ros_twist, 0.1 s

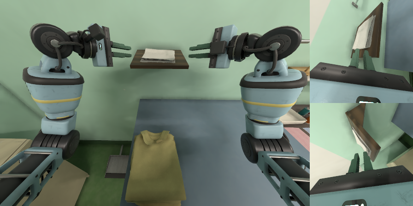R 603 -143 408, 67 69 -29, -40 0 -92, 14. L 611 105 407, 66 -68 -31, -42 1 -91, 14. Base. Head 0 43. Camera 190 0 533, 73 0 -68, 0 -100 0

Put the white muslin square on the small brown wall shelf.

right_twist: {linear: {x: -0.037, y: -0.010, z: 0.019}, angular: {x: 0.00, y: 0.00, z: 0.00}}
right_gripper: {position: 0.014}
left_twist: {linear: {x: -0.035, y: 0.010, z: 0.021}, angular: {x: 0.00, y: 0.00, z: 0.00}}
left_gripper: {position: 0.014}
cmd_vel: {linear: {x: 0.000, y: 0.000}, angular: {z: 0.00}}
head: {pan: 0.00, tilt: 0.00}
